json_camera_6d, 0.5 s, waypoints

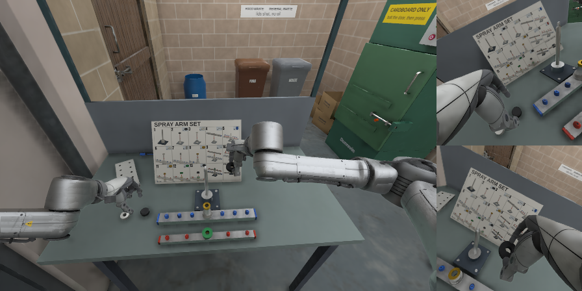R 51 78 649, -21 79 57, -11 -60 79, 23, tips 15 24 122, 17 76 123, 7 49 68, -11 46 61. L -297 203 641, 20 78 60, -9 62 -78, 31, tips 13 -18 134, 16 -84 135, 7 -47 80, -11 -44 71. Base. Head -4 37. Camera 672, 0 -80 -60
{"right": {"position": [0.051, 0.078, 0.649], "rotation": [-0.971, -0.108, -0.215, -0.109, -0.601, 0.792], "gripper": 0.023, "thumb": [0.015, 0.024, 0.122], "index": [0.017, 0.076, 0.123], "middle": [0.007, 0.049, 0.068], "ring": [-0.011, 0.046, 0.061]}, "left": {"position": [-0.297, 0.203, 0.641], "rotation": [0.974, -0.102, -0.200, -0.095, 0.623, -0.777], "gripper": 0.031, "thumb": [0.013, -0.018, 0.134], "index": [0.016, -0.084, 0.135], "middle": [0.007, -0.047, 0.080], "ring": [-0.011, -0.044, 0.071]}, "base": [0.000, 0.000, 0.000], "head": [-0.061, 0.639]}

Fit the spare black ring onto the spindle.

{"right": {"position": [-0.018, 0.067, 0.668], "rotation": [-0.976, -0.209, -0.067, 0.077, -0.612, 0.787], "gripper": 0.007, "thumb": [0.015, 0.029, 0.121], "index": [0.018, 0.070, 0.122], "middle": [0.007, 0.049, 0.068], "ring": [-0.011, 0.046, 0.061]}, "left": {"position": [-0.390, 0.255, 0.701], "rotation": [0.897, -0.441, 0.044, 0.314, 0.562, -0.765], "gripper": 0.031, "thumb": [0.014, -0.018, 0.134], "index": [0.016, -0.084, 0.135], "middle": [0.007, -0.047, 0.079], "ring": [-0.011, -0.044, 0.070]}, "base": [0.000, 0.000, 0.000], "head": [-0.062, 0.639]}
